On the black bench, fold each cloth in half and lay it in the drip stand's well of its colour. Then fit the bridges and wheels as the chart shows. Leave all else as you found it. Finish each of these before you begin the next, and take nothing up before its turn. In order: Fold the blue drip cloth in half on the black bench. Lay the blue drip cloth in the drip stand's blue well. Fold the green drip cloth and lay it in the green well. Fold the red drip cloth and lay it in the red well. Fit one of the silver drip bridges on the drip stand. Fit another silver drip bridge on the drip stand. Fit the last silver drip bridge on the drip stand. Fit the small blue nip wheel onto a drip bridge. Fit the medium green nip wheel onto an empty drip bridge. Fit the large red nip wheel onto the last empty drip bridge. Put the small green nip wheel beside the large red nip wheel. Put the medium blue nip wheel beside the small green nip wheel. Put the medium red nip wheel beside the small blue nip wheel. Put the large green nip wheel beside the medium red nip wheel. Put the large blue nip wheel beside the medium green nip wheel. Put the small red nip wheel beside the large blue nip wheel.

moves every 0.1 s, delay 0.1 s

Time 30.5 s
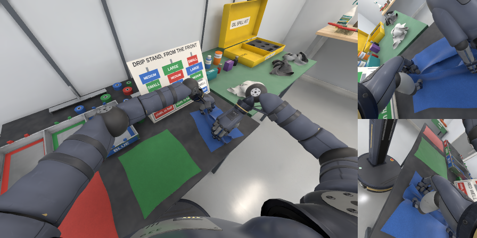C551 R553624329498600499413498450030t516536621i521576625m504585625r488578622l473578610e618588283 L536624366501600501413502450022t517463620i521433624m504420624r488424622l472423609e450573308 E492550

R503505502t499493502 Lt499508503i500501501m500505501r500507500l501506500
Rt500494502i500498501l500499500 L499506500t499507502
Rt500494501i500499500m500497500 Lr500503500l500503500
Rt500494501 Lm500503500r500503500l500503500
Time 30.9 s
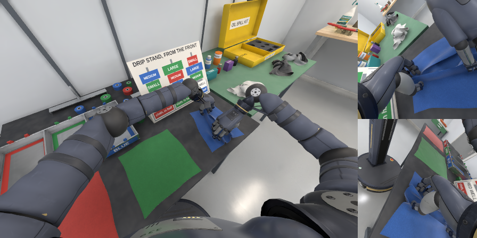C550 R553624330498600499413498450035t515530623i521576625m504584625r488574622l472576609e618588284 L536624366502600501413502450026t516470623i520433625m504425625r488433622l473430609e450573308 E492550

Rr500499500
Lt500505501
hold
Rt500494501 Lm500502500
Rt500486503i500506502m500504501r499508501l500506500 Lt499513502i501491502m500494501r499490502l499491501
Rt500472503i500515502m500515501r500519502l500518498 Lt499529503i501476503m500479502r500479503l498477499
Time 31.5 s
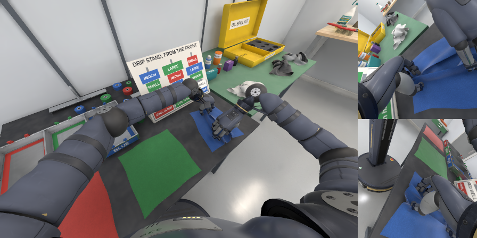C550 R553624330499600500413499450036t515529623i521577625m504583625r488574622l472576609e618588284 L536624366502600501413502450027t515471623i520433625m504425625r488435622l472433609e450573308 E492550

Rt500466501i500525500m500521500r500524501l499527494 Lt500537501i501464500m500471501r500461500l498471496
R502506501t500462497i500529497m500521499r500523499l500522493 L499508501t501537498i500465497m500473499l501475494
Rt501460494i500520495m500511499r500516498l500511495 Lt502538493i500479495r500480497l502485494
Rt501462491i500507498m500504500l500504498 Lt502534491i500493498r500493498
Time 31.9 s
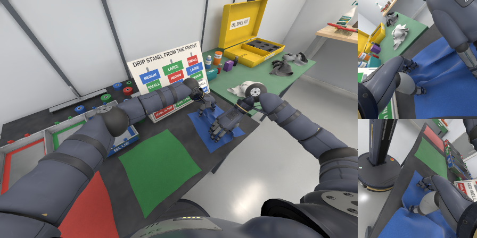C550 R553623330500600500413500450074t515512626i521599626m504602625r488598623l471601604e618588284 L537623366502600501413502451076t514491627i521400626m504399627r488400624l471405607e451572309 E492550

Rt502472490r500504499l500502499 Lt502529490i500497499l500495497
Rt501491496 Lt501513494l500497499
Rt500507503 Lt500495502
Rt500512506m500498501 Lt499487505
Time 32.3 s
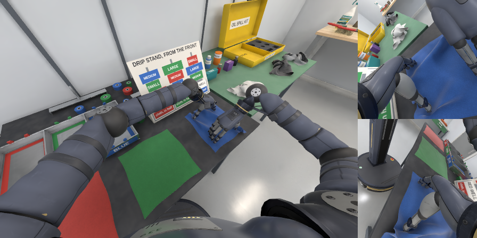C550 R553624330499600500413499450096t516475617i521607624m504607624r487607622l472605602e618588283 L536624366502600501413502451096t516526617i521394624m505393625r487394622l472395602e450573308 E492550

R501505501t500511505 Lt499488505m499501501
Rt499506502i500499500
Rm500497502 Lt499496502
L499506501m498502501
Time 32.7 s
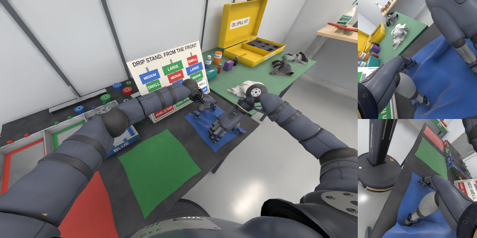C550 R554624330498600500413498450096t515486622i521606624m504608624r487607622l472605602e618588283 L536624366502600501413502451096t515515622i521394624m505393625r487394622l473397603e449573308 E492550

Rm499497502 Lt499496501
Rt500502501
Rm499497501 L499505502t500496501
Lt500496501
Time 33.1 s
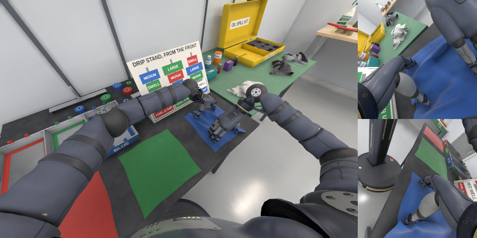C550 R553624330498600500413498450096t515487623i521605624m504607625r487607622l472605602e618588283 L536624366502600501413502451096t515514622i521394624m504393625r487394622l473397603e449573308 E492550

Rm499496501 Lm499502501
L499506501t500496501m499502501
hold
Rm500496501 Lm499503501
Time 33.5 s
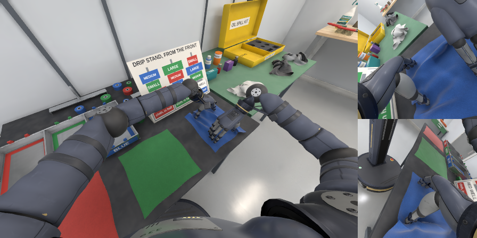C550 R553624330498600500413498450096t515488623i521605624m504607625r487607622l472605602e618588283 L536624366502600501413502451096t515512623i521394624m504393625r487394622l472397603e450573308 E492550

Lt501496501
Lt501495501
hold
L499505502t501495501
Lt501495501
Lm499504501
Rm500495501 Lt501499500
Rm499495501
Rm499495502
hold
L498506501
Rt501502500
hold
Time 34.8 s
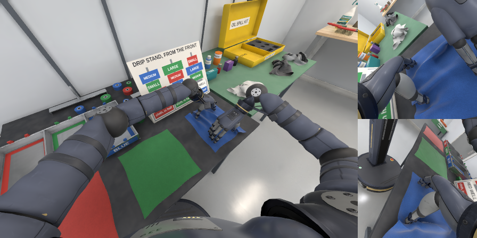C550 R553624330498600500413498450096t515488623i521605624m504607625r487607622l472605602e618588283 L536624366502600501413502451096t515509623i521394624m504393625r487394622l472397603e449573308 E492550

Rm500494501
hold
Lm499504501
hold
Rt500502500
hold
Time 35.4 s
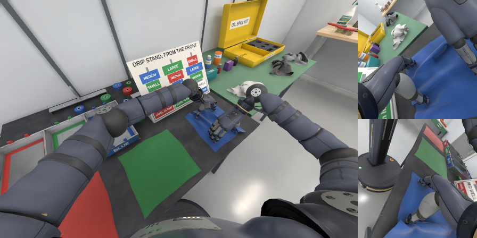C550 R553624330498600500413498450096t516489623i521605624m504607625r487607622l472605602e618588283 L536624366502600501413502451096t515509623i521394624m504393625r487394622l472397603e449573308 E492550

Rt500503501
R501504501t499513503i500489502m500491501r500494500l500496502 L498504501t500487503i500505501m500508500r500505500l500505503
R501499501t499519502i500483501m500487500r500488500l500491505 L498500501t500482502i500511501m500513500r500512500l500510505
R501494501t500517501m500493500r500488500 L499494501i500514501l500510505e499489503
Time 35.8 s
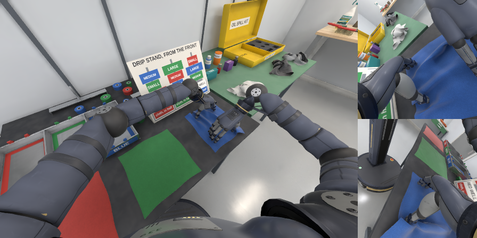C551 R553624329499600499413499450086t515497625i521596625m504602625r488601622l472601604e618588283 L536624365501600501413501451090t515504624i521400625m504399625r488399622l472402606e449573308 E492550

R500487501t500511500i500488500m500504500r500488500 L500486501i500512500m500513500r500511500l500511504e498483504
R500482500t500509499m500509500r500488500l501491503 L500482501t500492499i500511500m500512500r500511500l500511502e498485503
R500485499t500504500i500494500r500488500l501490503 L500485500t500493499i500511500m500512500r500511500l500507501
R499491499501500499500t500505500i500495500r500494500l501490502 L499492499t500498500i500505500m500506500r500511500l500504500
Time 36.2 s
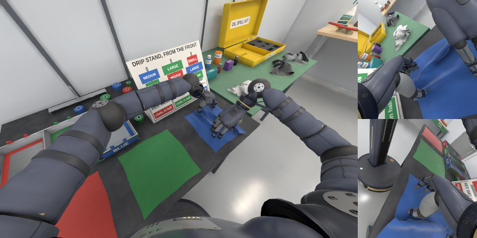C551 R554617329500600500413500450068t515511624i521584625m504605625r488585622l473590609e618586284 L536617366501600500413501450058t515488624i521415626m504415625r488413622l473416610e449567309 E492550

R497497499501500498500t500501500i500499500m500499500r500499500 L497497498501499499500t500497500i500505500m500505500r500505500l500502500
R495500498501500498500t501514499i500494500m500495501r500506500l500504499 L494499496501499498500t500493500i500504500m500502500r500506500l500504500
R492500496501499497500t500502500i500498500m500495500r500497500l500499500 L491500493501499498500t500501500i500501500m500501500r500501500l500499500
R490500494502499497500m500489500r500495500l500496500 L488500491501499498500t500496500i500503500m500502500r500501500l500500499
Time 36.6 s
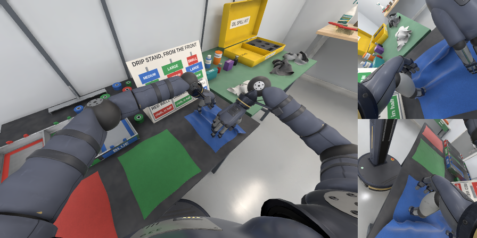C551 R552616328503600501414504450056t516520624i521579625m504602626r488586622l473588609e617586285 L534616364503600502414503449049t515484624i521420626m504419625r488421622l472419610e443567309 E492550

R488500493502500497500m500489499r500495500l500494500 L485500488501499498500t500502500i500501500
R487501493501500497500m500489500r500498500 L484500487i500501500l500501500
R487500493501500498500m500488500r500499500 L484500487500500499500
R489500494501500498500m500488500 L486500489500500499500
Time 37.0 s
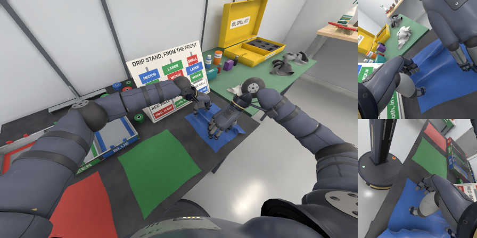C551 R546617326507600504414508450054t515515624i521579625m504589625r488581622l473582609e616587287 L527616359505600503414506449049t515485624i521421626m504421625r488420622l472418609e433568308 E492550

R491500495t501511499i500494500m500499500 L489500491500499499500
R494500497501499499500t500499500i500500501m500501500 L493500494
R497500498t500498500i500501500m500497500 L496501497500500499500
R499500499500500500500
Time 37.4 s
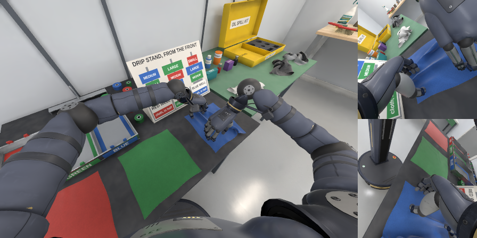C551 R544617324509599505415511449049t515517624i521578626m504584625r488580622l473582609e614588288 L524616356507600504415507448049t515485624i521421626m504421625r488420622l472418609e428569307 E492550

L500500500
hold
R500501500
R500503500 L500502500
R500505500 L500505500
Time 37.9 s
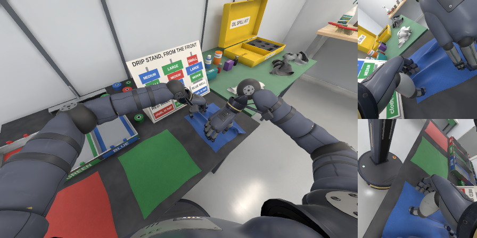C551 R544617324509599505415510449050t515515624i521579625m504580625r488580622l473582609e614588288 L524616356507600504415508448049t515485624i521421626m504421625r488420622l472418609e428569307 E492550

R500507500 L500508500
R500509500 L500509500e501501500
R500509500 L500509500
R500507500 L500507500
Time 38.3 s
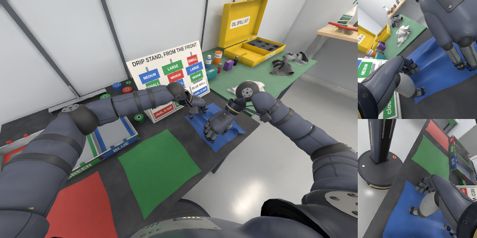C551 R544620324509599505414510449050t515515624i521579625m504580625r488580622l473582609e615589287 L524620356507600503415508448049t515485624i521421626m504421625r488420622l472418609e428570307 E492550

R500505499 L500506500
R500503499 L499503500
R500502500 L499502500
hold
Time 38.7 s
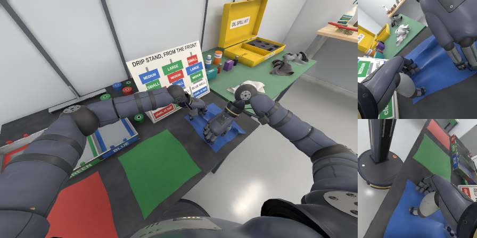C551 R544622324509599505415510449050t515515624i521579625m504580625r488580622l473582609e615590287 L524622356507600504415508448050t515485624i521421626m504421625r488420622l472418609e428571307 E492550

hold
Li500499500
hold
R500501500 L500502500
Li501500500
R500502500
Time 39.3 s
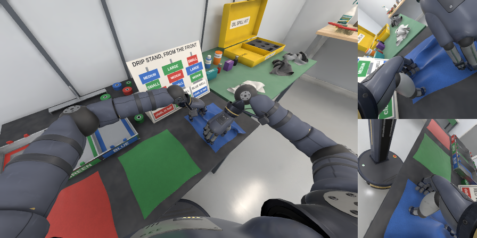C551 R544623324509599505415510449050t515515624i521579625m504579625r488580622l473582609e615590287 L524622356507600504415508448050t515485624i521420625m504421625r488420622l472418609e428571307 E492550

L500501500
hold
L500502500i499500500
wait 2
R500502500
R497502498m499501500 L497502499
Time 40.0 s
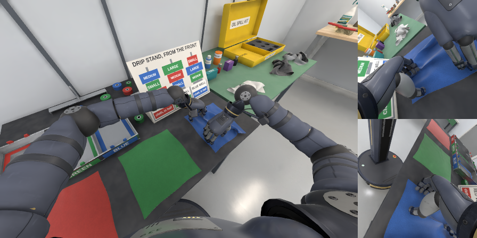C551 R544623324509600505414510449049t515515624i521579625m504579625r488580622l473582609e615590287 L524623356507600504415508448050t515485624i521421625m504421625r488420622l472418609e428571307 E492550

R494502497 L493503497
R491502495 L491503495t500502500
R490502495i500505501 L491503494
R491502495i500506501m500503501 L490503495t499506501
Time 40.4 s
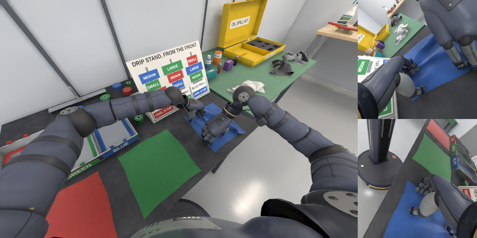C551 R541623323509600505414510449047t515515624i521575625m503578625r488580622l473582609e613591287 L521623354507600504415508448045t515481624i521420625m504421625r488420622l472418609e425572306 E492550

R491503494i500508501 L490504495t500508501
R491503494i501509501 L491505495
R490503494i501511501m501504502 L490505495t500511501
R490503494i501512501m501505502 L489505495t500513501
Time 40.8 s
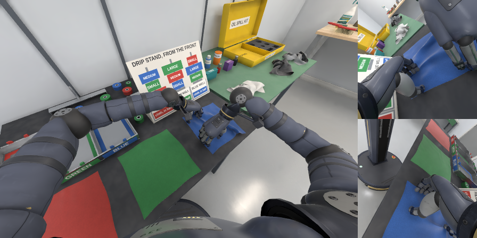C551 R537623321509600505414510449046t515514624i521574625m504577625r488580622l473582609e612592288 L518623352507600504415508448044t515479624i521420625m504421625r488420622l472418609e421572305 E492550

R490503494i501513501 L489505495t500514501
R490504494i501513500m500506501 L489505494t500516501
R490504494i500513500m500506501 L489505494t500517500
R490503494i500514500m500507501 L489506495t500517500
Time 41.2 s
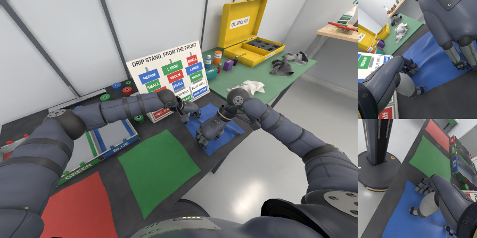C551 R534623319509600505414510449047t515514624i521577625m504577625r488580622l473582609e610593289 L514623350507600504415508448046t515481624i521420625m504421625r488420622l472418609e417572304 E492550

R490503494 L489506495t500517500
Ri500512500m500507501 Lt500517500
R496503498
L496506499t501517500
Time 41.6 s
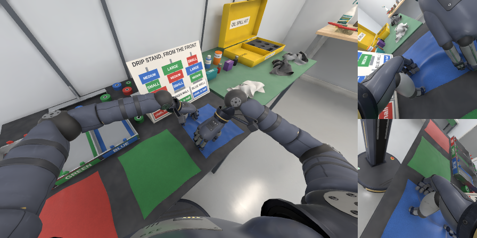C551 R532623318509600505414510449051t515514624i521581625m504580625r488580622l473582609e609594289 L513623349507600504415508448049t515484624i521420625m504421625r488420622l472418609e415572303 E492550

hold
Ri501508500 Li500490500m500490500r500490500l502500501
Ri501508501 Li500494501m500486501r500486500l502489497
Ri501507501 Li501486499m500486501r500486500l500488497
Rm499505501 Li502486498m500486500r499486498l498488497
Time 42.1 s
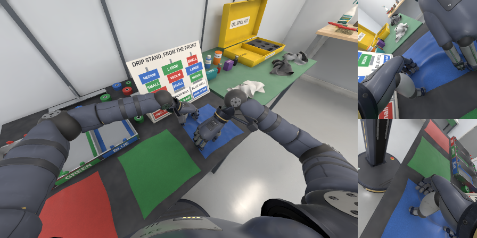C551 R532623318508600505414510449052t515514624i521581626m504581625r488580622l473582609e609594289 L513623349507600504415508448059t515486624i521413626m504410626r488410622l474413609e415572303 E492550

R498504499i501507500 Li502486498m500486499r499486498l496489496
Ri501507500m499503501 Li501486497m500485498r499486497l496489495
Rm500502501 Li501486496m500485497r499486496l498493496
Ri501506500 Li501486495m500486496r499486495l498491495
